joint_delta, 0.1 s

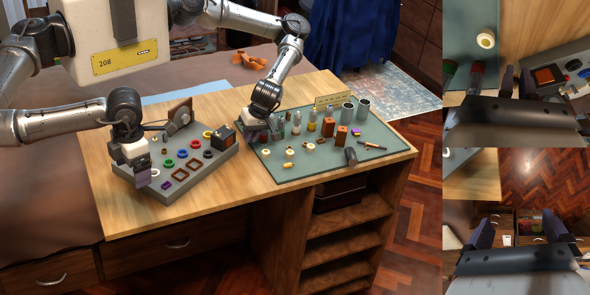R joints 86 42 -82 111 88 -96 -23, 490 -172 1048, 2 0 -100, 100 3 2, 89. L joints 44 66 -68 125 78 -84 43, 335 288 864, -21 -13 -97, -19 -97 18, 14. Torso joints 346. Base. Camera 1344 -492 1829, -65 43 -62, 54 84 1

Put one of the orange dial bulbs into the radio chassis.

R497477500558477513568465 L557466495491591411581486 B500500500
